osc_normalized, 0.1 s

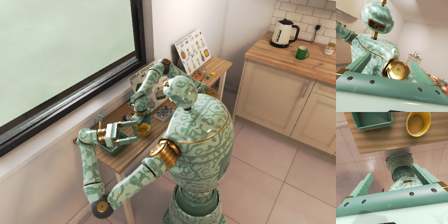R 343 64 1015, 0 1 -100, 0 -100 -1, 110. L 234 250 1220, -78 -62 11, -60 79 15, 110. Base. Camera -282 815 1983, 39 -64 -66, -85 -52 0

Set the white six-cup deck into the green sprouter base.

[0.000, 0.000, 0.000, 0.000, 0.000, 0.000, -1.00, 0.062, -0.016, -0.067, -0.051, 0.003, 0.131, -1.00, 0.000, 0.000, 0.000]
